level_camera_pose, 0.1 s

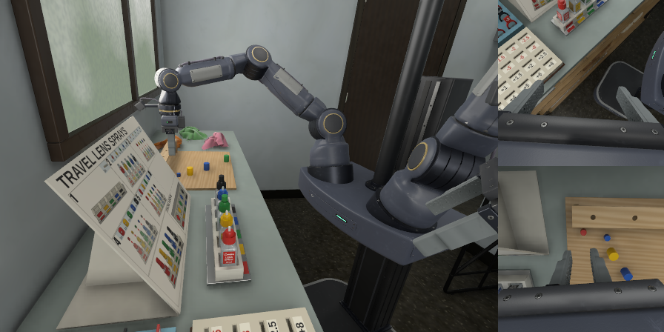R -243 275 796, 0 100 0, -24 0 97, 27. L 254 176 277, -45 81 38, 64 0 77, 110. Base. Camera 410, 2 37 93, 100 -6 0
R439569449500600500476500597027 L564544319455581538564500577110 B500500500

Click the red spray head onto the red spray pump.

R438576451500600500476500597027
